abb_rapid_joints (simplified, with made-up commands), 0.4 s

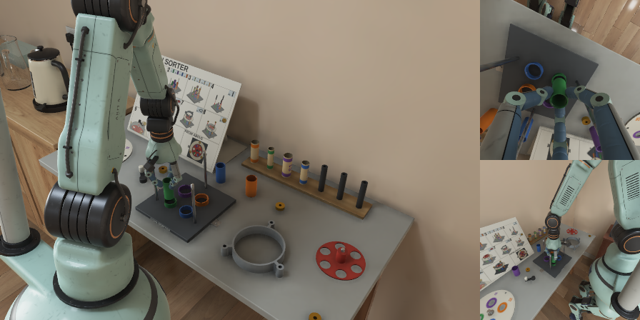R joints -26 14 134 -8 26 -50, 294 150 98, -1 0 -100, 13 99 0, 21, tips 0 -21 146, 15 9 146, -15 8 146. Torso joints 280. Base. Camera -310 -558 847, 64 48 -59, 61 -79 1
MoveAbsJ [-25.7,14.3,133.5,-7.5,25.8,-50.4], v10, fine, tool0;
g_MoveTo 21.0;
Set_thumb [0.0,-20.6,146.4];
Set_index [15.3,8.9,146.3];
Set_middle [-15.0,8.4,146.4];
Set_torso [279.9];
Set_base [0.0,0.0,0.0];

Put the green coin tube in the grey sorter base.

MoveAbsJ [-25.5,16.1,133.4,-7.8,24.1,-50.3], v30, fine, tool0;
g_MoveTo 6.6;
Set_thumb [0.0,-5.2,139.2];
Set_index [-5.4,-1.5,134.3];
Set_middle [4.3,-3.2,134.4];
